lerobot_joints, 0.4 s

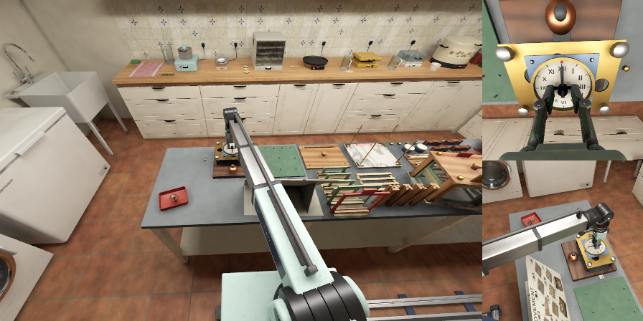R joints -13 87 188 188 0 -87 13, 864 187 130, 0 0 -100, -1 100 0, 30. Torso joints 711. Base. Head -2 48. Camera 34 167 900, 67 -3 -74, -4 -100 0
{"j1.pos": -13.0, "j2.pos": 87.0, "j3.pos": 188.3, "j4.pos": 188.3, "j5.pos": -0.1, "j6.pos": -87.0, "j7.pos": 12.6, "grip.pos": 32, "t1.pos": 711.0, "forward.pos": 0.0, "left.pos": 0.0, "turn_left.pos": 0.0, "pan.pos": -2.5, "tilt.pos": 47.6}

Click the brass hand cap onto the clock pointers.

{"j1.pos": -13.0, "j2.pos": 88.0, "j3.pos": 187.9, "j4.pos": 187.9, "j5.pos": -0.1, "j6.pos": -88.0, "j7.pos": 12.8, "grip.pos": 31, "t1.pos": 711.1, "forward.pos": 0.0, "left.pos": 0.0, "turn_left.pos": 0.0, "pan.pos": -2.5, "tilt.pos": 47.6}
